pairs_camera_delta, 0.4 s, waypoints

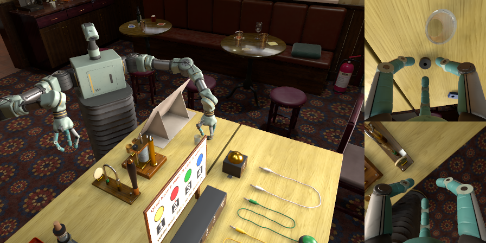R -558 121 1347, 14 94 30, -97 6 25, 53, tips 0 -34 146, 30 17 147, -30 17 146. L 158 78 1656, 3 81 59, -96 -13 24, 50, tips 0 33 147, 29 -17 146, -29 -17 146. Base. Camera 1085, -3 -81 -59

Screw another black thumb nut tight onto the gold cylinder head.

R: position x=+0 y=+0 z=+0 grip=+1 thumb thumb_x=+0 thumb_y=+0 thumb_z=+0 index index_x=+0 index_y=+0 index_z=+0 middle middle_x=+0 middle_y=+0 middle_z=+0 | L: position x=+1 y=+19 z=+13 rotation rx=+0.3 ry=+0.2 rz=-0.4 grip=-27 thumb thumb_x=+0 thumb_y=-14 thumb_z=+0 index index_x=-11 index_y=+5 index_z=+0 middle middle_x=+11 middle_y=+6 middle_z=+0 | base forward=+0 left=+0 turn_left=+0.0
